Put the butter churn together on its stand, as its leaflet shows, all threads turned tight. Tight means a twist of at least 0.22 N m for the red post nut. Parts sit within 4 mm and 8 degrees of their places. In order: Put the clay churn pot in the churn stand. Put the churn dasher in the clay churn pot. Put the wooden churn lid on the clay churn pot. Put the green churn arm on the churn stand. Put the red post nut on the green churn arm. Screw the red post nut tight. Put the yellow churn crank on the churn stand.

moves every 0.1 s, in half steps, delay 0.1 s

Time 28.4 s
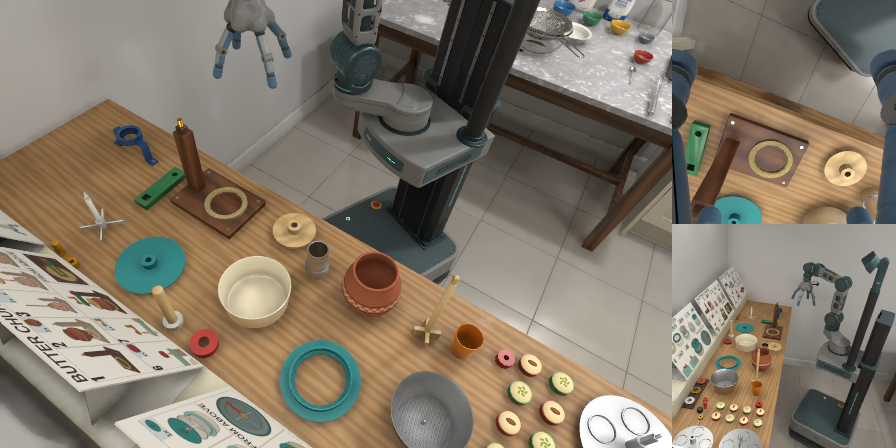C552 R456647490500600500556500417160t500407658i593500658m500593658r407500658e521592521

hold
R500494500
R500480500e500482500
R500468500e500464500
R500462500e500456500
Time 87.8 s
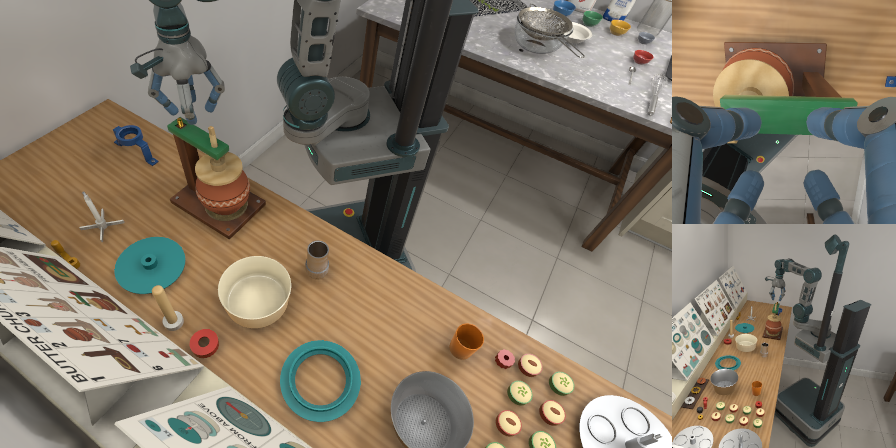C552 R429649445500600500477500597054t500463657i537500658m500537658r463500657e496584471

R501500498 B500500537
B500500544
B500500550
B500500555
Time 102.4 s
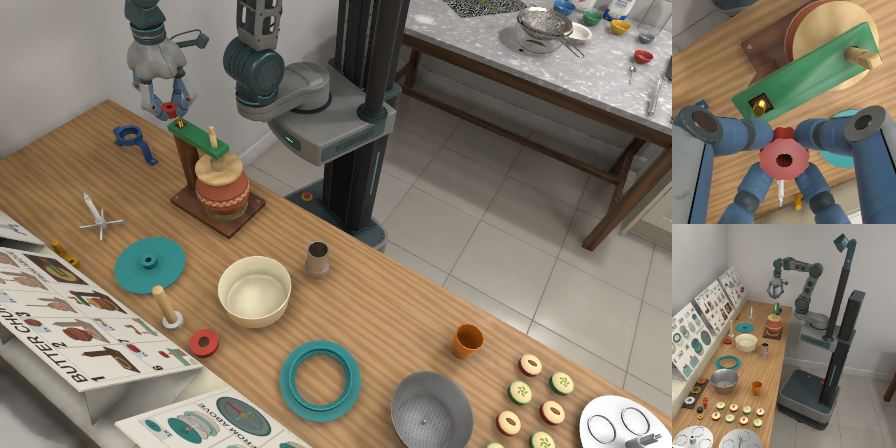C552 R416651451499600499478499402031t500475656i525500657m500525657r475500657e467586504

R501536521i480499490r521499489
R501528507
R502514501502500501500
hold
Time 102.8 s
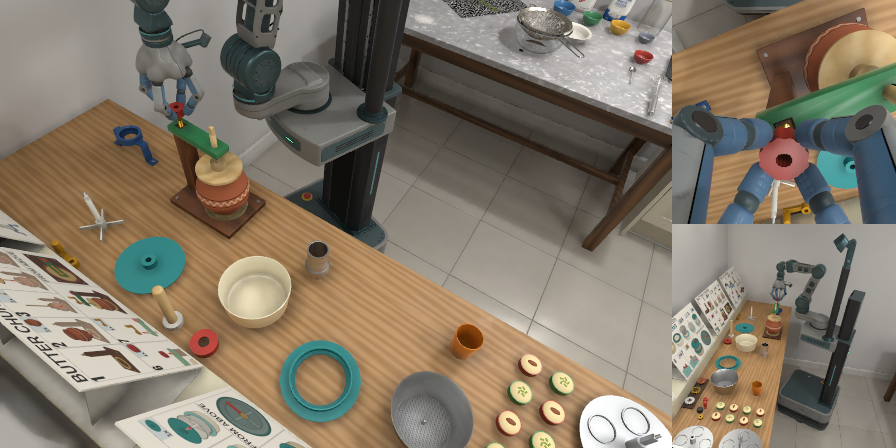C552 R416658455500600500485500401031t500475656i525500656m500525656r475500657e468586505

R500500500
Rt500509497i480499490m500482491r521499489
Ri480499490r521499489
Ri480499490r521499489
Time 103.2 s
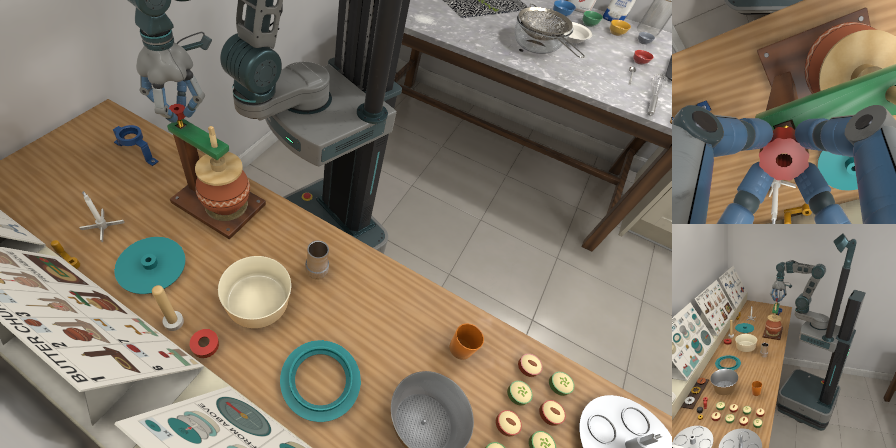C552 R416658455500600500486500401031t500475657i525500656m500525656r475500657e468586505

Ri480499490r521499489
R501500498i480498490r521498489
Ri480498490r521498489
Ri480498490r521498489
Ri480498490r521498489
Ri480498490r521498489
R500502500i480498490r521498489
R500506500i480498490r521498489
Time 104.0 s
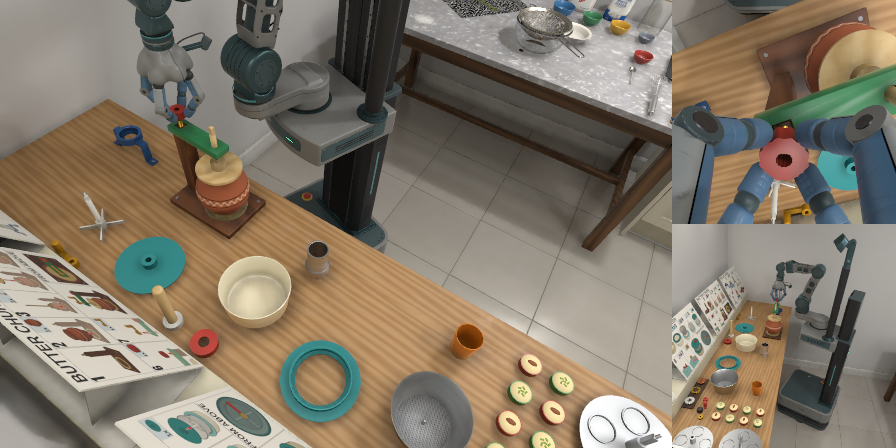C552 R416658455500600500485500401031t500475657i525500656m500525656r475500657e468586505

R499508502i480498490r521498488
R499510502i480498490m501482491r521498488
R500510500i480498490m501482491r521498489
R500510500i480498490m501482491r521498489
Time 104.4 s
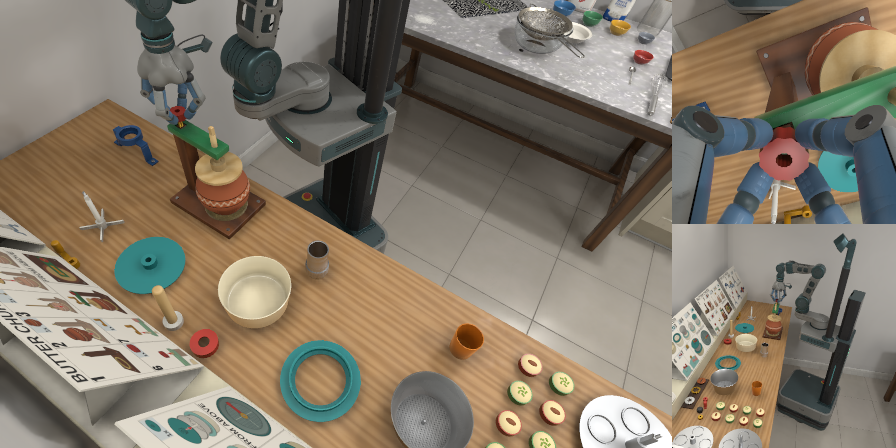C552 R416660455500600500485500401031t500475657i525500656m500525656r475500656e467586505

R502510501i480498490m501482491r521498489
R500510500i480498490m501482491r521498489
R500510500i480498490m501482491r521498489
R500510500i480498490m501482491r521498489
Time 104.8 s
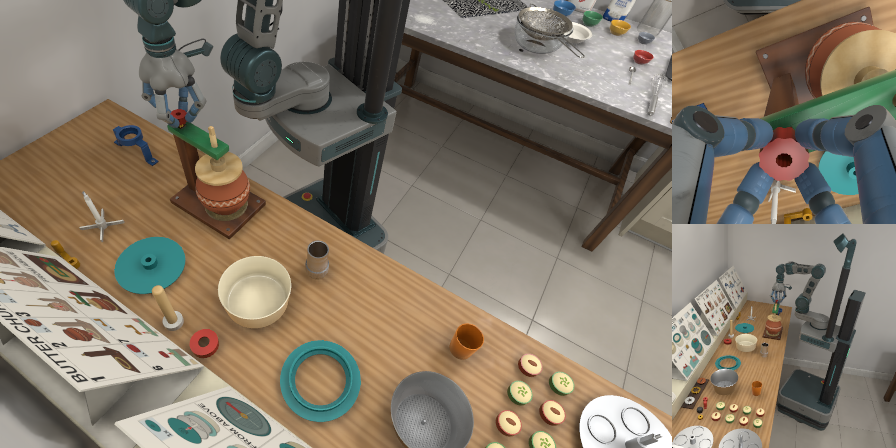C552 R416662455500600500485500401031t500475657i525500656m500525656r475500656e467586505

R500508500i480498490m501482491r521498489
R500504500i480498490m501482491r521498489
Ri480498490m501482491r521498489
Ri480498490m501482491r521498489
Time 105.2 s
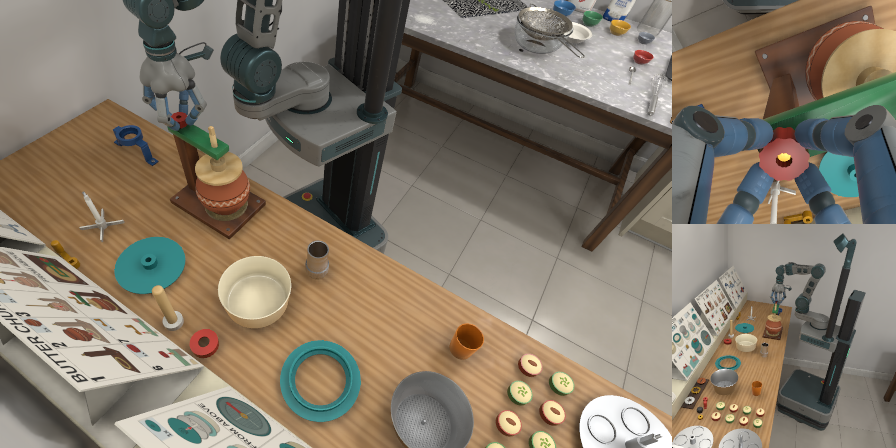C552 R416664455500600500485500401031t500475657i525500656m500525656r475500656e467586505

Ri480498490m501482491r521498489
R502500501500516500500t500508497i481497491m501483492r520498490
R502500501500546500500t500507497i483497492m501484493r518497491
R500500500500576500500i484497493m501485494r518497492
R500500500500600500500t500506498i484497493m501486494r517497492
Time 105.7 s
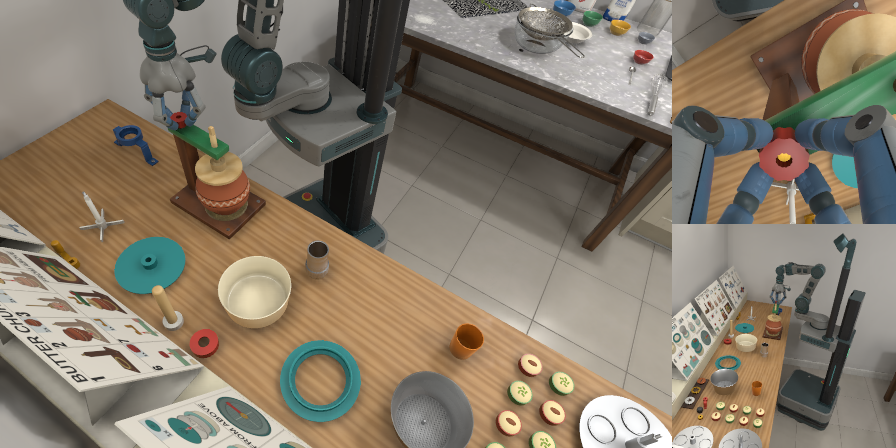C552 R416664455500600500456500410031t500475657i525500656m500525656r475500656e469586503

R500500500500614500500i484497493m501486494r517497492
R500500500500616500500i485497493m501487494r516497492
R500500500500616500500i485497493m501487494r516497492
R500500500500616500500i485497493m501487494r516497492
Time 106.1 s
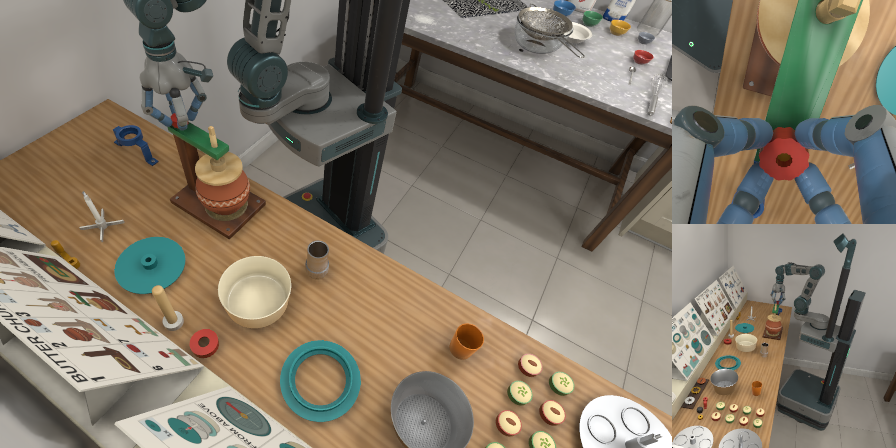C552 R416664455500600500404500473031t500475657i525500656m500525656r475500656e473586497

R500500500499616502500i485497494m501487495r516497493
R500500500499618502500i485497494m501488495r516497493
R498500499500618500500i485497494m501488495r516497493
R498500499500616500500i485497493m501488495r515497493
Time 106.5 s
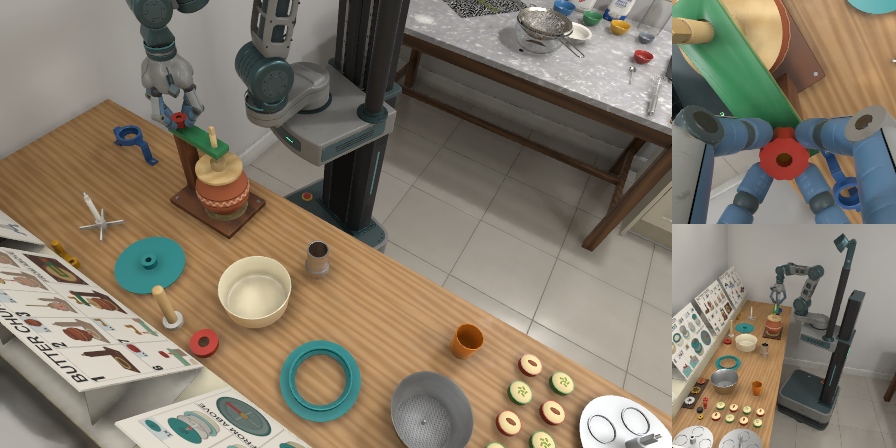C552 R416664455500600500417500556032t500475657i525500657m500525656r475500656e477585491

R498500499500616500500i485497493m501488495r516497493
R498500499500616500500i485497494m501488495r516497493
R498500499502616501500i485497494m501488495r516497493
R500500500502616501500i485497494m501488495r516497493
